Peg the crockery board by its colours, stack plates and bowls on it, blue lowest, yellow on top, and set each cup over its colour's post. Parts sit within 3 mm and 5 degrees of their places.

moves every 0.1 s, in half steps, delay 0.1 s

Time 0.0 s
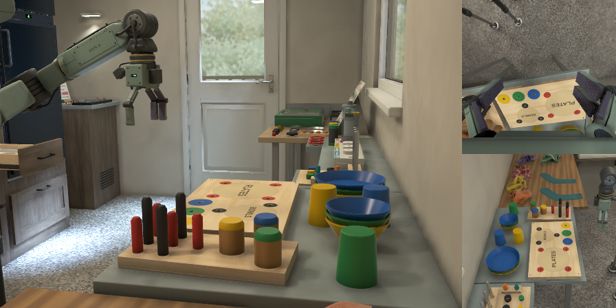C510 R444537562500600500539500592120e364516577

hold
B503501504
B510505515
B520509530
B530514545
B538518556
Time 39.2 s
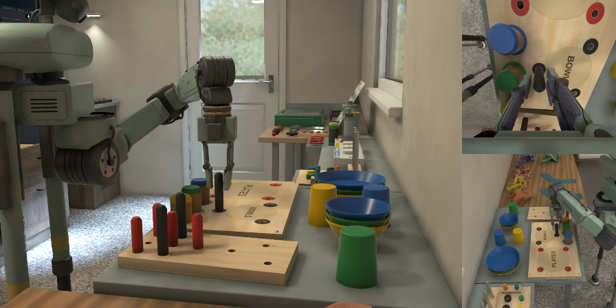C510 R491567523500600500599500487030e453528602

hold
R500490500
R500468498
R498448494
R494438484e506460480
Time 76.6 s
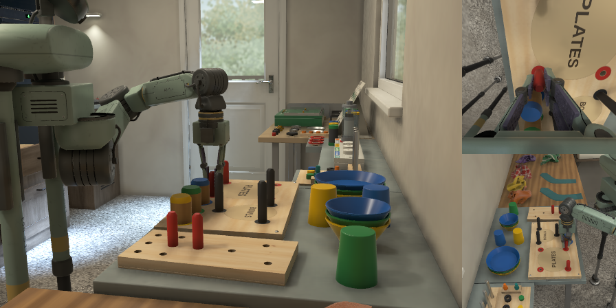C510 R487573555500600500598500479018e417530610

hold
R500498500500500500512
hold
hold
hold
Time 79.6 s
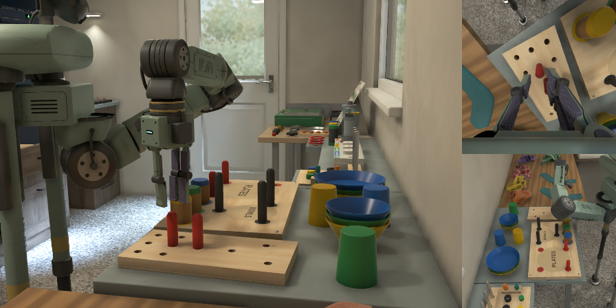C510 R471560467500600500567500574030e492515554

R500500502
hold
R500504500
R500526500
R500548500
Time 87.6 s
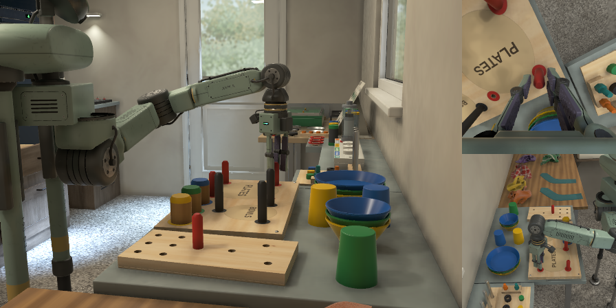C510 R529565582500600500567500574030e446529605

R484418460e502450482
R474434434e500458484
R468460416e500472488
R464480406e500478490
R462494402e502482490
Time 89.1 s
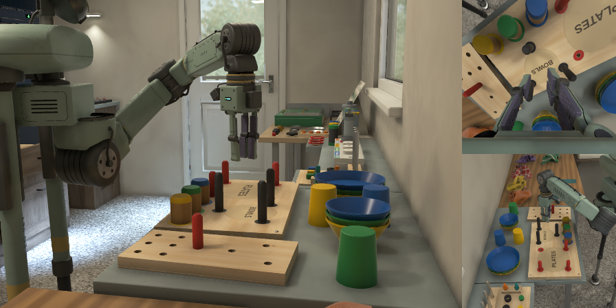C510 R503549514500600501567499574030e462512589

R460498402e568500446
R460498400e570502438
R462498402e566498430
R462498402e566500422
R462498402e560498416
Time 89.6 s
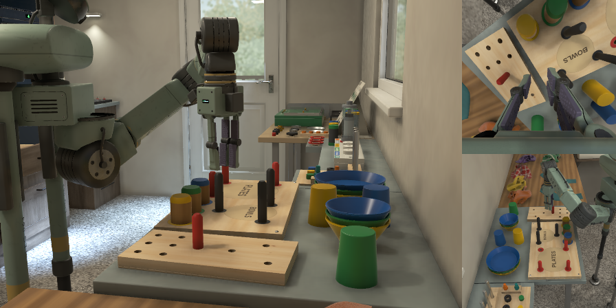C510 R492549487500600501567499574030e480511571

R464504406e554502416
R468512414e550510420
R474530432e540514438
R484552460
R492554480
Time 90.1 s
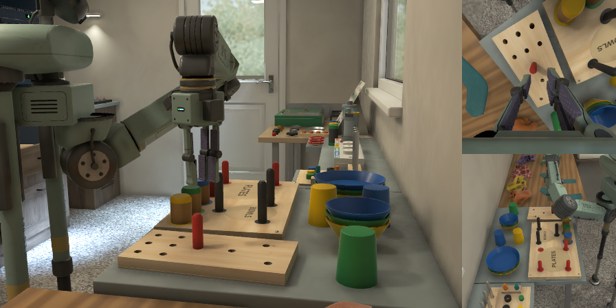C510 R484553465500600501567499574030e492513552

R498540494
R500522500
hold
R500502500
hold
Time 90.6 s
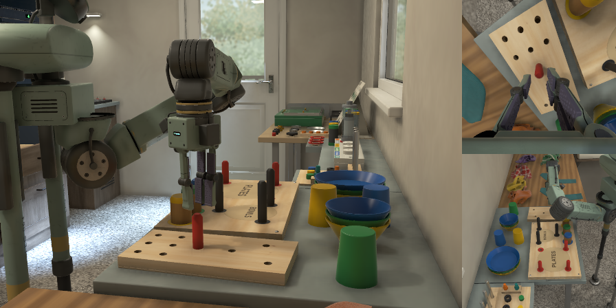C510 R483560464500600500567500574030e493515552

hold
R500526500
R500550500
R500558500
R500548500e504514504
R500528502
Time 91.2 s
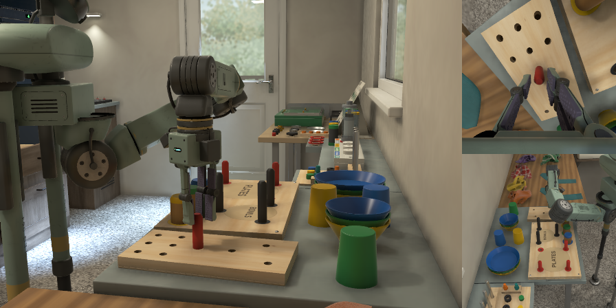C510 R483570464500600500567500574030e495519553

R500508500
hold
R500500500500500500479
hold
hold
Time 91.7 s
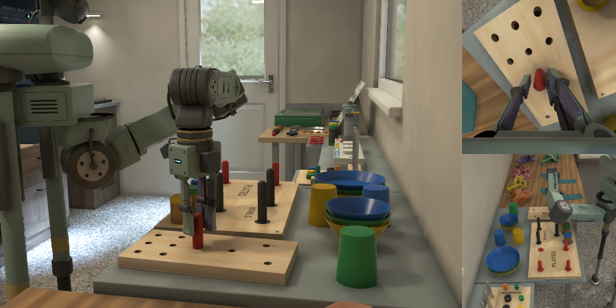C510 R483572464500600500567500574029e495520553

hold
hold
hold
hold
hold
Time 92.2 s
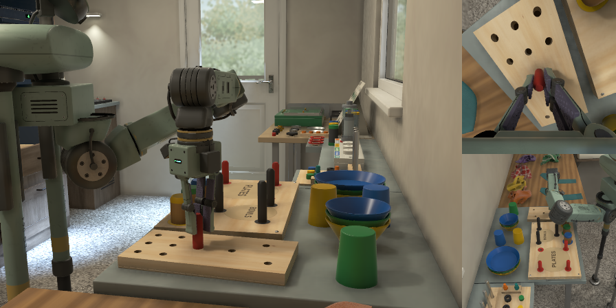C510 R483572464500600500567500574018e495520553

R500474500
R502448504
R510426520
R518420540
R528432564e472492552
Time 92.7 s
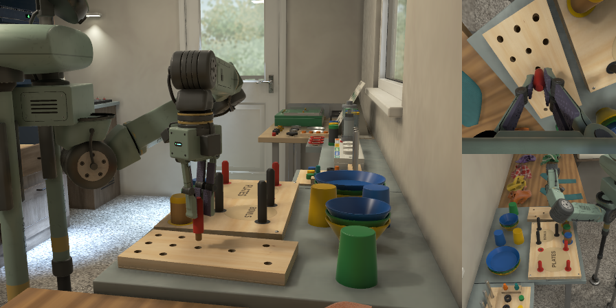C510 R484561467500600500567500574018e492516557

R538450584e468506570
R544470594e468520574
R546480598e466528574
R546484598e452512574
R548484598e442500570
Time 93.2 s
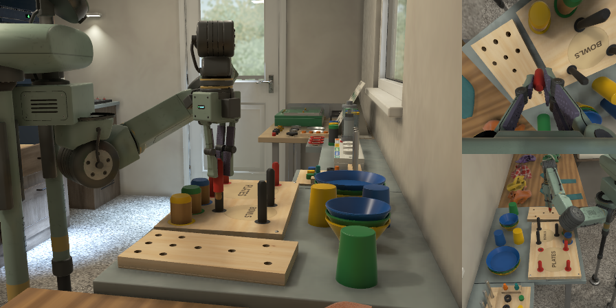C510 R495550490500600499567501574018e482520576

R546484598e434488564
R546484598e436490556
R546482596e446498546
R546482596e442490538
R546484600e448492534
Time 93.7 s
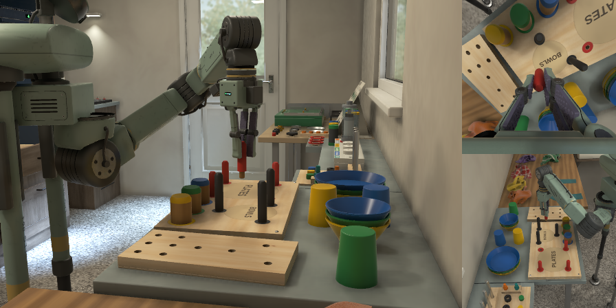C510 R507545516500600499567501574018e466519590

R544484598e450486526
R544494596e456490522
R544506594e468504520
R538538578e478524524
R528570556e474518522
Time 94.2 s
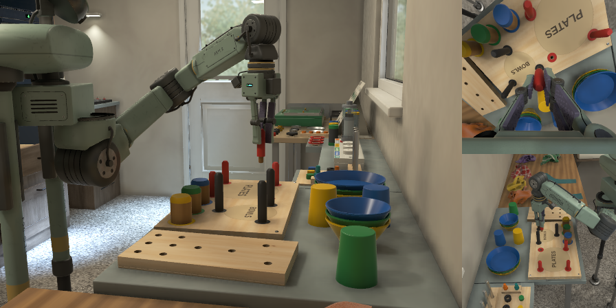C510 R519544541500600499567501574018e456520597

R516586532e476518520
R506582512e486526518
R500560502
R500536500
R500514498
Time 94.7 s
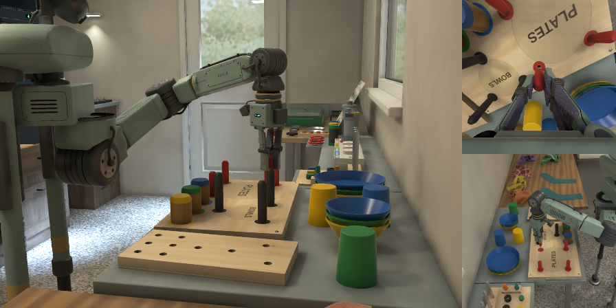C510 R522563547500600500567500574018e453525601

hold
hold
hold
R500512500
R502526500
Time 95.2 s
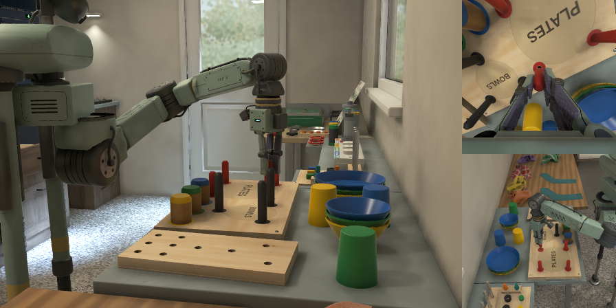C510 R522565547500600500567500574018e453526601

R502530500
R500528500
R498530500
R500532500e498510504
R500526500
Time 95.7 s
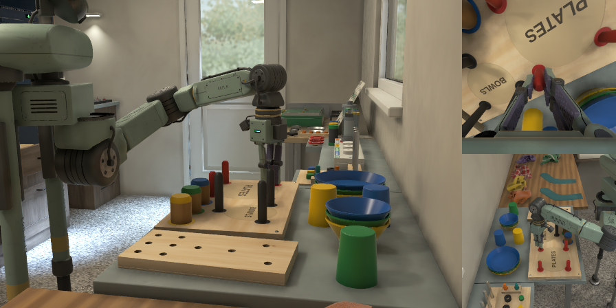C510 R522572547500600500567500574018e453530602

hold
hold
R500504500
R500498500
R500496500
hold
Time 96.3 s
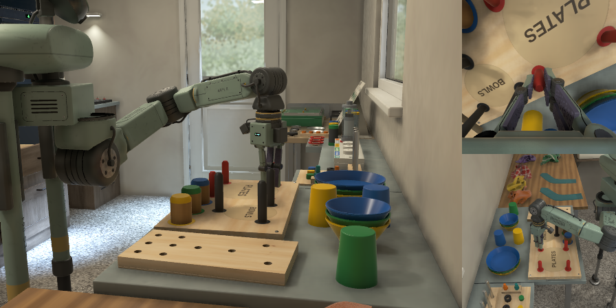C510 R522573547500600500567500574018e453530602

hold
R500500500
hold
hold
hold
R500500500500500500512
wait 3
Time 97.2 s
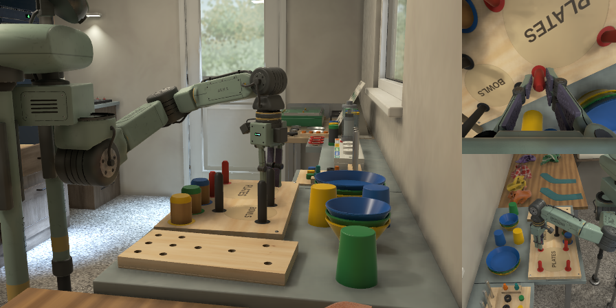C510 R522573547500600500567500574030e453530602

R500490500
R500466500
R502446500
R510438500
R518446500502502496490e510468482
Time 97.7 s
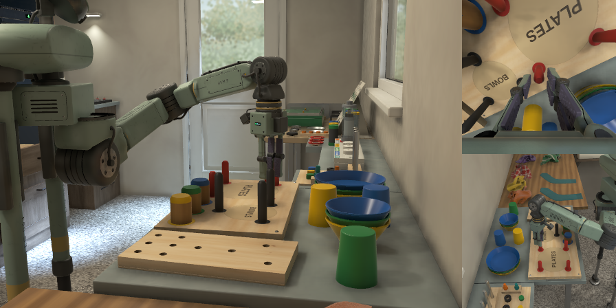C510 R523563547500600500567500574030e454526601

R522468498508510490500
R524486500514514482500
R530496500516518478500
R534500502516520476500
R538504502518522476500
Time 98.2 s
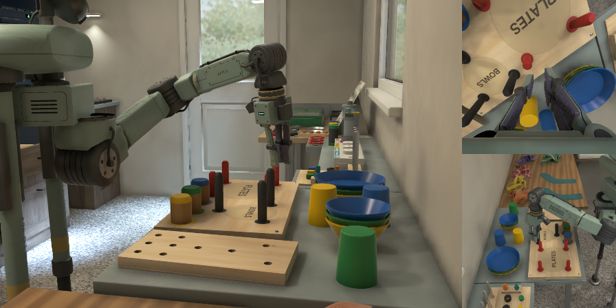C510 R531559547519598511576478562020e455522599

R542506500518522474500
R542506498518520474500e498500502
R542508500516520474500e496500502
R542508502516520476500e496504504
R542508502516520476500e498508504
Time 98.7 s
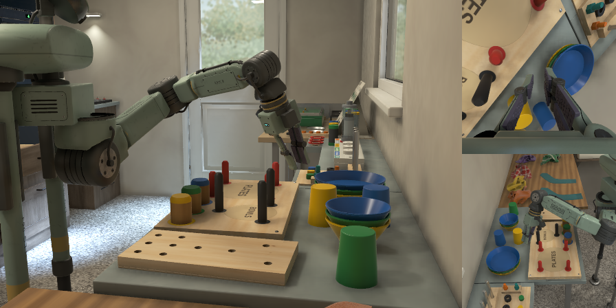C510 R541560547541589520578455543020e455523599

R538510500514518478500e498510504
R532514502510514484500
R522518504506506492500
R514518504
hold
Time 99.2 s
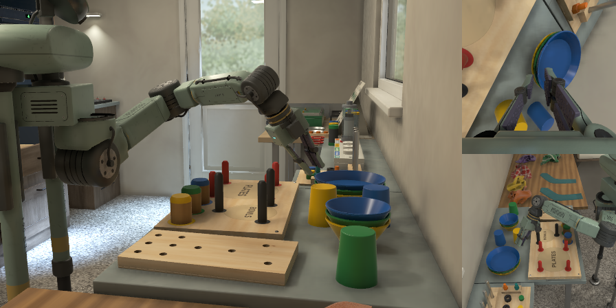C510 R549564548553582523576443532020e455525600

hold
hold
R508516504
R516530508
R520536508
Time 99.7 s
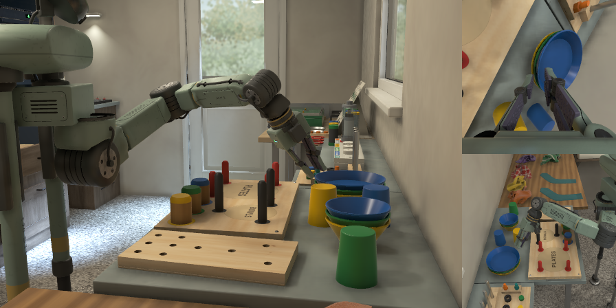C510 R551567549553582523576443532020e456527600

R520530506
R514522504
R510514504
hold
hold
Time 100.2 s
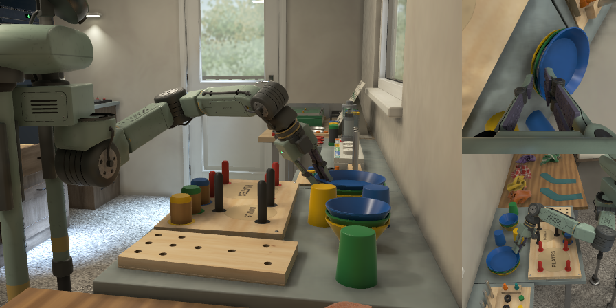C510 R554573550553582523576443532020e458530600

R500500500498500500480
hold
hold
hold
hold
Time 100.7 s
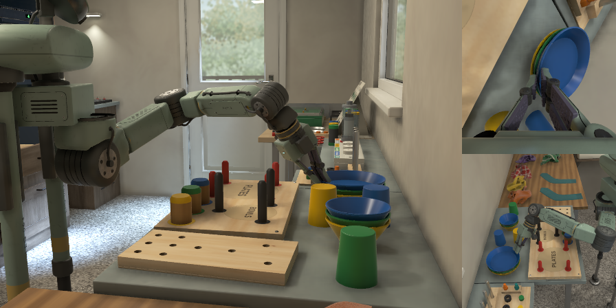C510 R554573550553582522576443532007e458531600

hold
hold
hold
R498476500e496482496
R496450502e492470494
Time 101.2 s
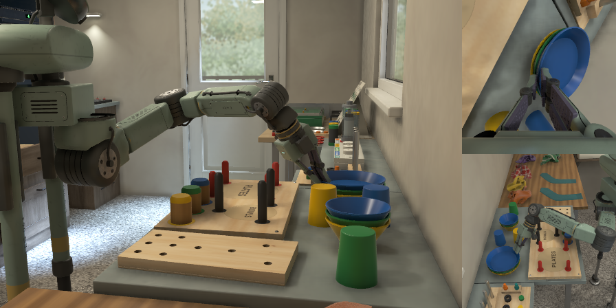C510 R554571550552582522576443532006e458530600

R484426508e480464498
R466416512502504498500
R440428520502514498500
R420452528500524500500
R408476534500528500500e396530544
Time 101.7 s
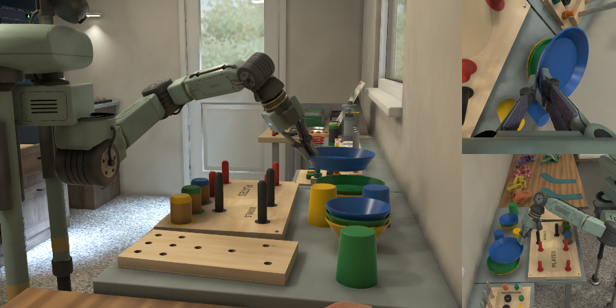C510 R542554554554582517578443525006e445525604

R404492534500528500500e390540540
R400500534500526500500e390552534
R400502534500524500500e394560526
R400502534500524500500e394564518
R402502534500526500500e400568508
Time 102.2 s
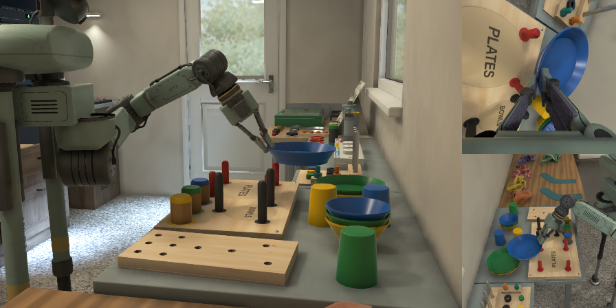C510 R516552563557582503582443505006e416539612

R402502534500526500500e402572500
R402502534500524500500e410574492
R404504532502524500500e416574486
R410512532500524500500e424576480
R436534522500518502500e442570480
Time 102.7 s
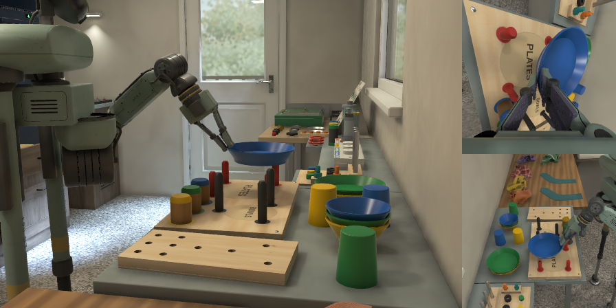C510 R490553572557582490581442486006e392559610

R462552512500510502500e460568482
R482546504e476546486
R494532502
hold
hold
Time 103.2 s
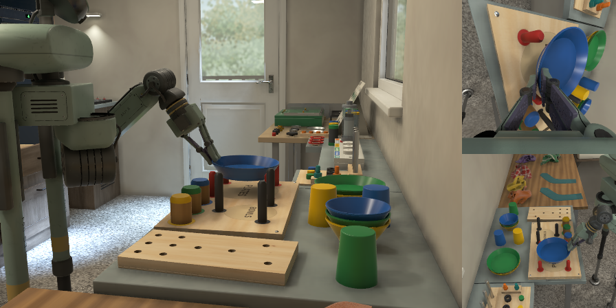C510 R485563574555582488581443483006e386570607

R500500500
R500500500500500498500
hold
R500500500
R498512500498500494500
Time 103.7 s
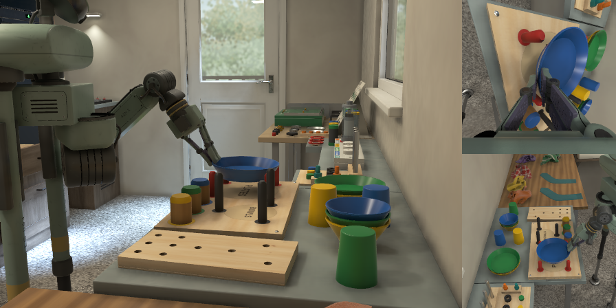C510 R485563574556582488580443483006e386570607

R498526500498500490500
R498538500
R500542498
R500534500e490526486
R500522500
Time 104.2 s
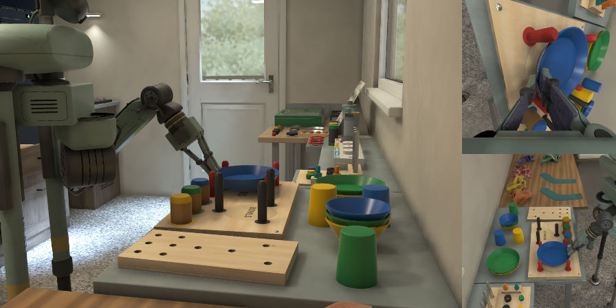C510 R485572573559580487578440483006e383581603

R498508500
hold
R500500500
hold
R500500500498500500514
hold
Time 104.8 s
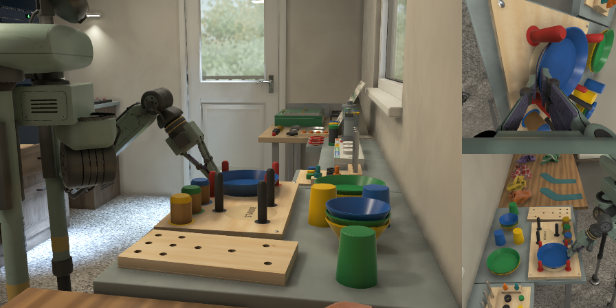C510 R485574574559580487578440483006e383582602

hold
hold
R498498500
R490484502
R484470504
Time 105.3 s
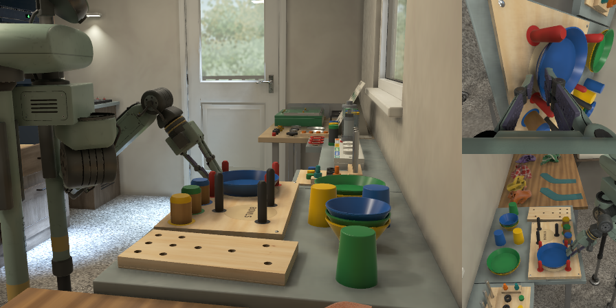C510 R485573573559580487578440484020e382582602

R496462502
R518464498
R552472494502500502500e548446534
R582480490e572440538
R600490486e588448534
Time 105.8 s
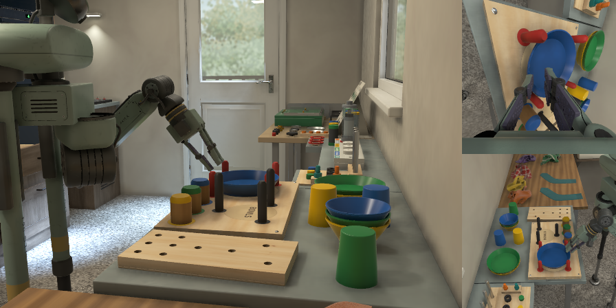C510 R490565573558580487579441483020e392570609

R604496486500500500500e596458526
R608500486e598464520
R606500486500500500500e592466514
R608500486
R608500486
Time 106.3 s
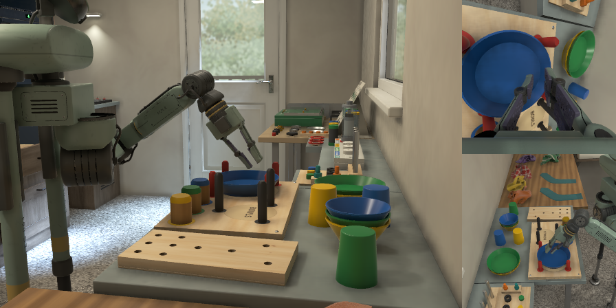C510 R518564569557581487580442483020e417560613

R608500486502498500500
R600502486e586472490
R584508488e568482488
R562516492e548496490
R538522496e526506494
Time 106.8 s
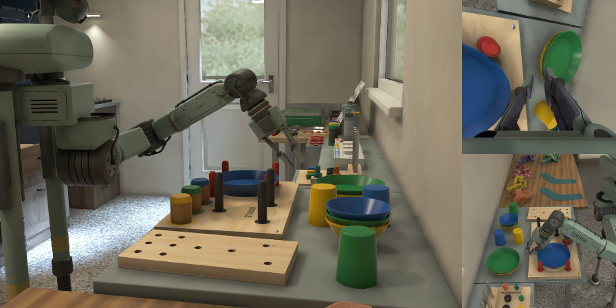C510 R543564566556582488580443483020e438554611

R520520498500500500500
R508512498
hold
hold
hold
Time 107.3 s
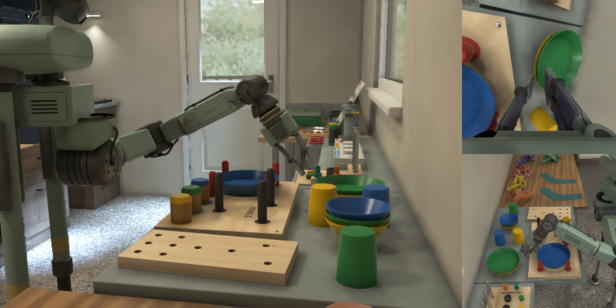C510 R547568565556582488580443483020e440555611

R510514500
R520528498
R524536496
R520532496
R514524496
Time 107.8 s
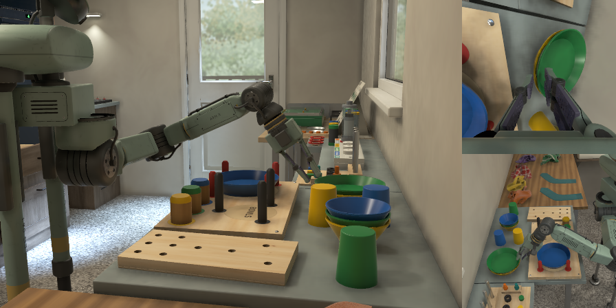C510 R552574565556582488580443483020e443559610

R510514498
hold
hold
R500500500500500500479
hold
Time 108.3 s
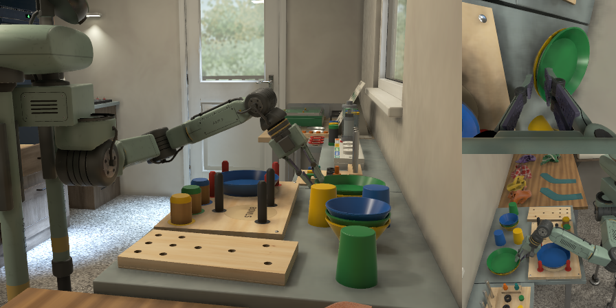C510 R553576564556582488580443483020e444560609

hold
hold
hold
hold
hold
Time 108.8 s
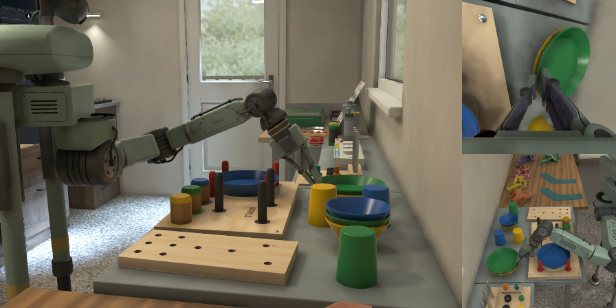C510 R553576564556582488580443483006e444560609

hold
R500476500
R498450500e504468500
R490424500500500498500
R476410504
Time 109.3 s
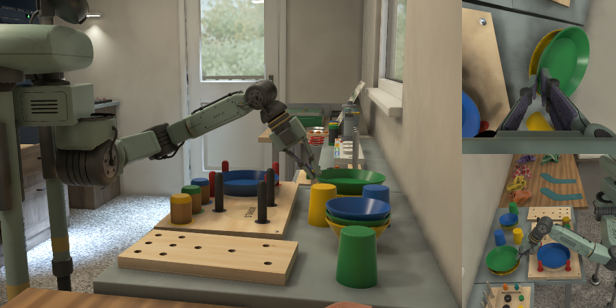C510 R552567564556582488580443483006e445554609

R452418508e470464508
R428438510e450472512
R410464512e430492516
R400482514e420510516
R396496516e414526514
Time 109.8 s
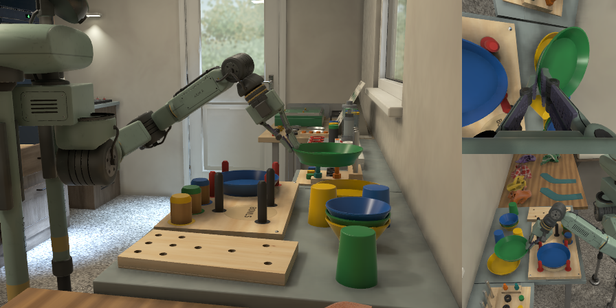C510 R533553567556582488580442483006e431549612

R396500516e410530510
R396504514e412530506
R396502514e410528500
R396500514
R398502514
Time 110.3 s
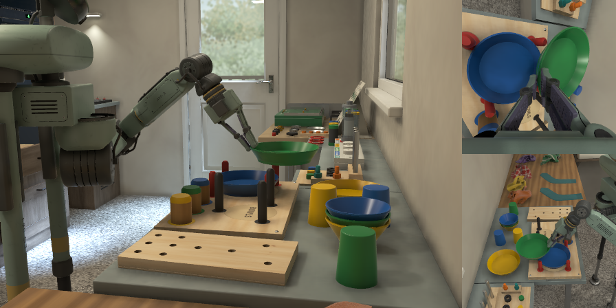C510 R505553571556582488580442483006e407557613

R402506514e416540484
R408514514e418542478
R434532510e438552478
R462550504e460558480
R486548502e478548486
